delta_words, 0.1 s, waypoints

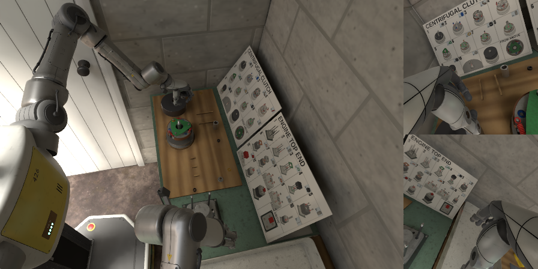R 31 730 169, 0 100 0, 100 0 7, 104, tips 9 -10 133, 25 112 135, 7 113 135, -11 113 131. L -67 929 837, 8 99 -14, -88 0 -47, 9, tips 17 -33 122, 18 -69 124, 7 -47 80, -11 -44 71. Base. Camera 1041, 2 82 57, 100 -2 0

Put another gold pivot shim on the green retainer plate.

R up 1 near 1 tipaway 0 L right 19 down 13 away 25 tipaway 1 ccw 11 close 1t500499500i500500500m500500500r500500499 B500500499
